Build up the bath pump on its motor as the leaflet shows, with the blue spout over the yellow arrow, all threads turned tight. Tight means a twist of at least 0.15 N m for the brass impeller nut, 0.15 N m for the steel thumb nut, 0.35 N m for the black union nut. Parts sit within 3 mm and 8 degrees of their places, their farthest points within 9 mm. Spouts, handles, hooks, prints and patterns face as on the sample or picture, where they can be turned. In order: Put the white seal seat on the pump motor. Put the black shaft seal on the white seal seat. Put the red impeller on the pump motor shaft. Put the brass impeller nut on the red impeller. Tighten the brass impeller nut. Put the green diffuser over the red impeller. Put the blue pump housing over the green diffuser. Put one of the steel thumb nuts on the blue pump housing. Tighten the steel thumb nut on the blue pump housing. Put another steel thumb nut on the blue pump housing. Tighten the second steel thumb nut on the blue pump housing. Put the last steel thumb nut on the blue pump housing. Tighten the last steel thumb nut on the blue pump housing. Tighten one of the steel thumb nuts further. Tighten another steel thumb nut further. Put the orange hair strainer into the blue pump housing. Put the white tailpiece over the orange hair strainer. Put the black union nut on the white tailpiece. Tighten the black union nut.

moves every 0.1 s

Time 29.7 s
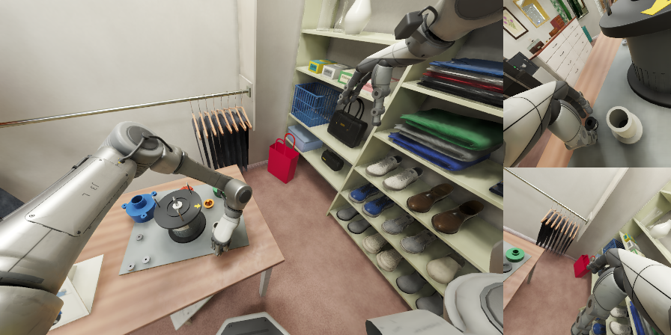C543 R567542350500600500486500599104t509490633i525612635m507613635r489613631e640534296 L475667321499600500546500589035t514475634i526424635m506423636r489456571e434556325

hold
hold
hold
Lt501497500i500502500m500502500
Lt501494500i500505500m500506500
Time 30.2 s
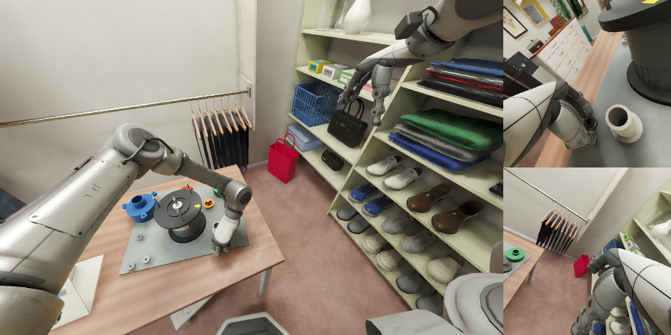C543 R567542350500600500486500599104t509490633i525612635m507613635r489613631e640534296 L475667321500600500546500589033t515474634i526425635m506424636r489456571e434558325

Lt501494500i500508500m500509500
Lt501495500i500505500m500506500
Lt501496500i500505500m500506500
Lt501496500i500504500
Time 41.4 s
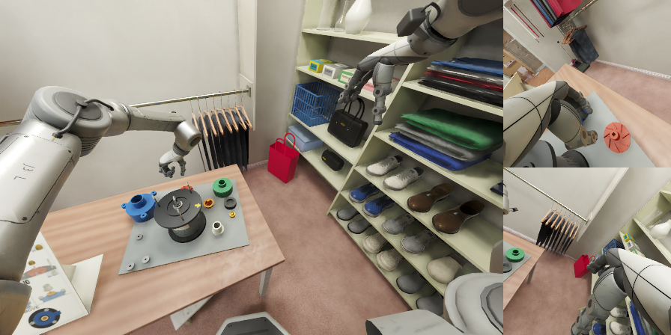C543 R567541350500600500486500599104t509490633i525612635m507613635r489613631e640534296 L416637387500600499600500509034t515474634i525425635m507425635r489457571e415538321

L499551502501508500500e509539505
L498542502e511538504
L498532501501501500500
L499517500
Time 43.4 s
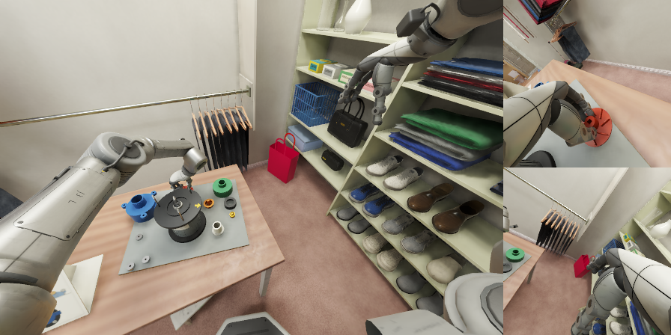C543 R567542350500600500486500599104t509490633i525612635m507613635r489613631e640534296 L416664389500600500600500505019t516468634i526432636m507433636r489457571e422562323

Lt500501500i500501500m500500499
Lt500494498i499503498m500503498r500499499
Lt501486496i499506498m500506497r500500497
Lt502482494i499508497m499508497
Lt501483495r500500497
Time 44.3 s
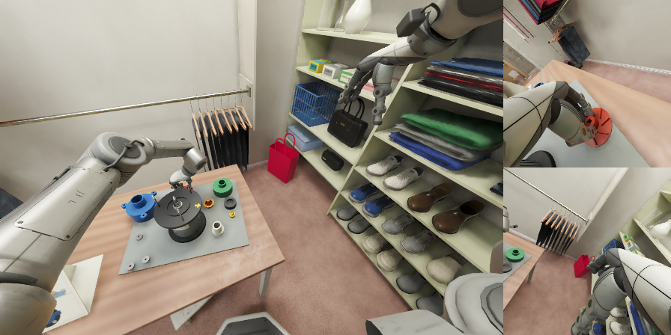C543 R567542350500600500486500599104t509490633i525612635m507613635r489613631e640534296 L416664389500600500600500505016t516466634i526433635m506435635r489457565e422562323

L499486499t501483495r500499497
L500473498t501483495r500499497
L500458498t501483495r500499498
L499448497500499500500t501483495
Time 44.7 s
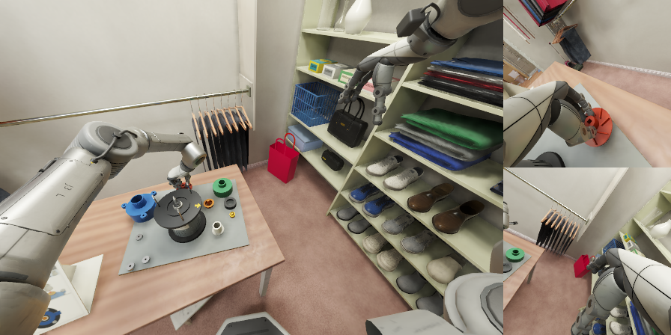C543 R567542350500600500486500599104t509490633i525612635m507613635r489613631e640534296 L416655388500600500600500505016t516466634i526433635m506435635r489455561e419553323

L499444496500494500500t501483495r500498499
L500446494500488500500t501483495
L501449494499483499500t501483495
L501452494499480499500t501483495
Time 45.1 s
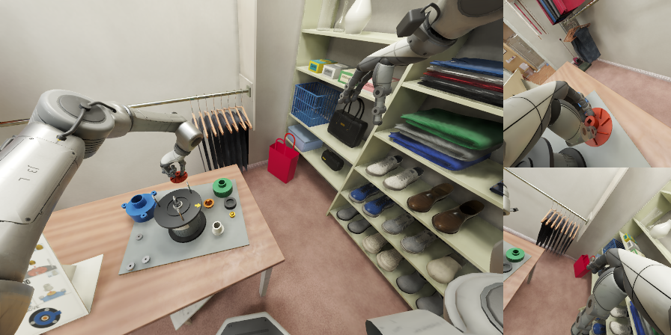C543 R567542350500600500486500599104t509490633i525612635m507613635r489613631e640534296 L416633387500600501598500519016t516466634i526433635m506435635r489453560e416538322

L501454494499479500500t501483495
L502455492500479500500t501483495
L504457486500480500500t501483495
L506463477499480500500t501483495e498481495
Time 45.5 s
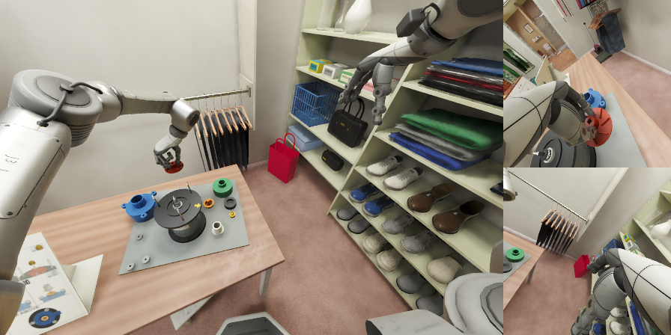C543 R567542350500600500486500599104t509490633i525612635m507613635r489613631e640534296 L418615384500600501589500546016t516466634i526433635m506435635r489453560e415530320

L509473468499480499500t501483495e493482494
L512483461499479499500t501483495
L513491457499479500500t501483495
L514497456499479500500t501483495
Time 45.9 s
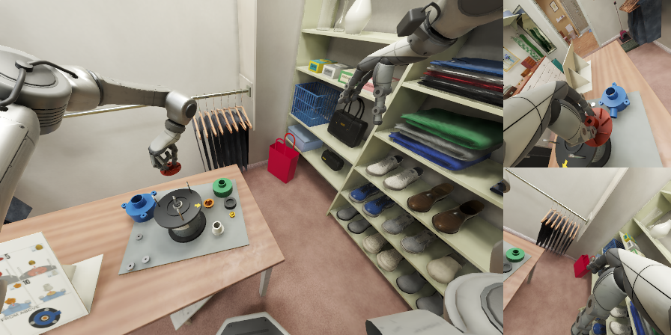C543 R567541350500600500486500599104t509490633i525612635m507613635r489613631e640534296 L422607372500600501574499567016t516466634i526433635m506435635r489453560e409521316

L514500456499479499500t501483495
L514500456499479499500t501483495
L514500455499480499500t501483495e483495490
L514501456499482499500t501483495
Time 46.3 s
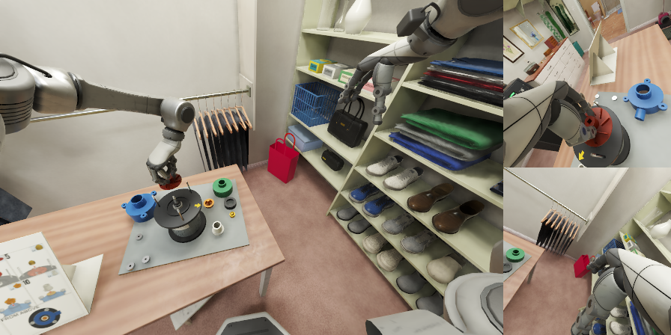C543 R567541350500600500486500599104t509490633i525612635m507613635r489613631e640534296 L429607352499600501550499587016t516466634i526433635m506435635r489453560e402518311

L510507466499487499500t501483495
L506514479498492499500t501483495
L502513490t501483494i498509497
Lt500483494
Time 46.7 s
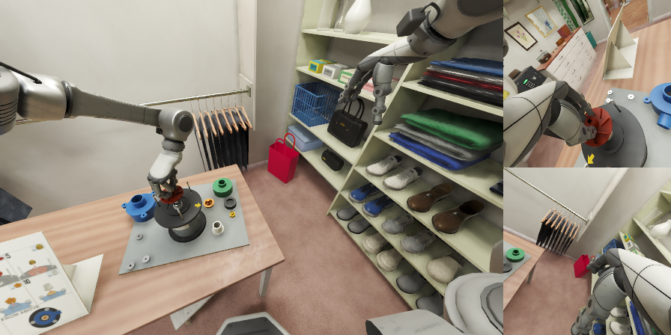C543 R567541350500600500486500599104t509490633i525612635m507613635r489613631e640534296 L432610343500600500538500592016t516466634i526433635m506435635r489453560e398519310

Lt500483494
Lt500483495
L499500498t500483495
L500505499500501500500t500483495
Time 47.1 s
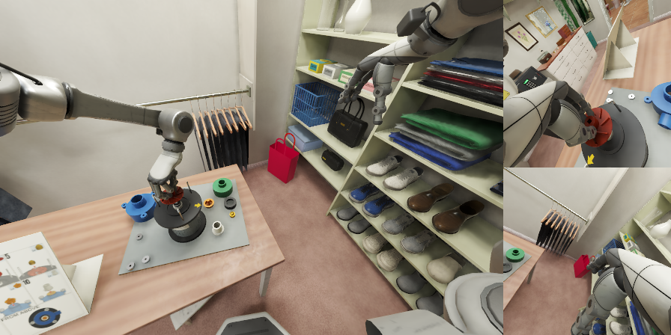C543 R567541350500600500486500599104t509490633i525612635m507613635r489613631e640534296 L432611342500600500538500593016t516466634i526433635m506435635r489453560e398520310

L500511499500502500500t500483495
L500515499501502500500t500483495
L499515499t500483495
L499509498t500483495
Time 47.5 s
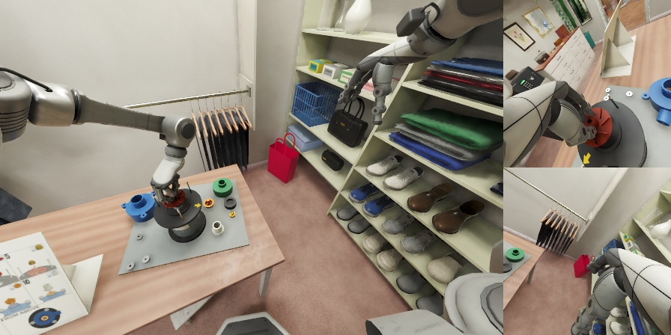C543 R567541350500600500486500599104t509490633i525612635m507613635r489613631e640534296 L432617342500600500540500592016t516466634i526433635m506435635r489453560e398523311

Lt500483494
Lt500483494
Lt500483494
L499500499t500483495
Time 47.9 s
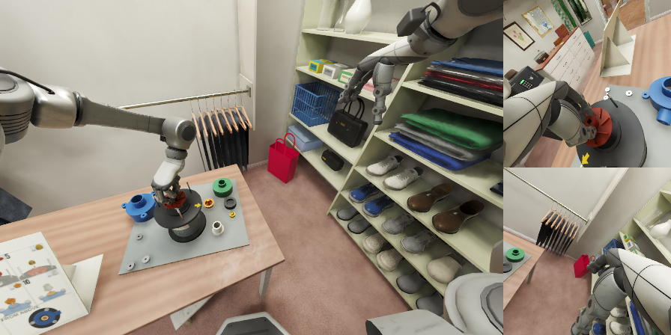C543 R567541350500600500486500599104t509490633i525612635m507613635r489613631e640534296 L432618342500600500540500592016t516466634i526433635m506435635r489453560e398523311

L499504499500498500500t500483495
L499509499500496500500t500483495
L499511499500494500500t500483495
L499510499500495500500t500483495
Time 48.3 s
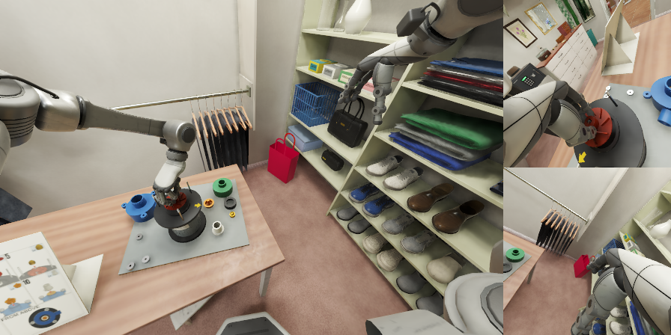C543 R567541350500600500486500599104t509490633i525612635m507613635r489613631e640534296 L432620343500600500536500593017t516466634i526433635m506435635r489453560e398526312

L499506498500497500500t500483495m500507497
Lt500483495
Lt500483494
Lt500483494
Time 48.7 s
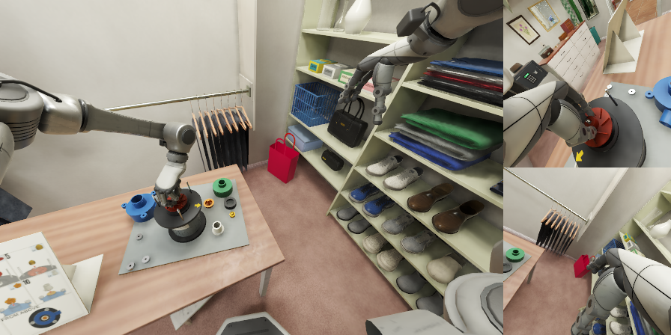C543 R567541350500600500486500599104t509490633i525612635m507613635r489613631e640534296 L432622343500600500533500594017t516467634i526433635m507435635r489453560e398527312

Lt500487496i499507498m500505498
Lt500496499i500502499m500502499
Lt500501500i500499500m500499500
hold
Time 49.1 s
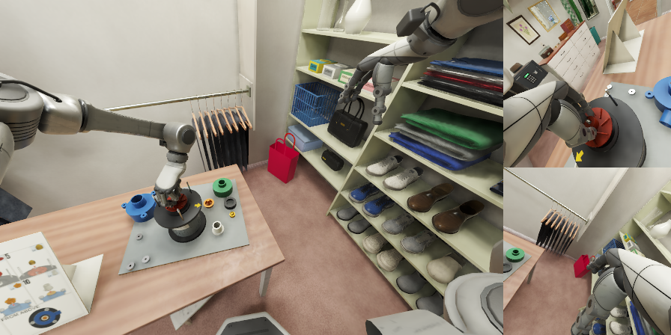C543 R567541350500600500486500599104t509490633i525612635m507613635r489613631e640534296 L432622342500600500533500594018t516468634i526433635m507435635r489453560e398527312

Li500499500m500499500
Lt500501500i500498500m500499500
Lt500502500i500496500m500496500
Lt499506500i500492500m500490500r500501503
Lt499506500i500490501m500489501r500501506
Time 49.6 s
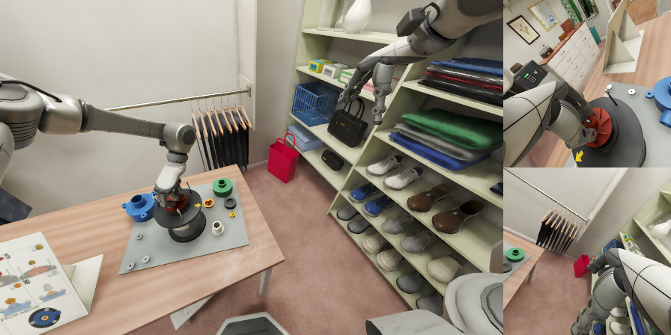C543 R567541350500600500486500599104t509490633i525612635m507613635r489613631e640534296 L432622342500600500533500594025t515471634i526430634m507430635r489454561e398527312

Lt499503500i500490501m500494500
L500498499i500493501r500501506
L499488499m500500501r500501505
L501476499r500502505
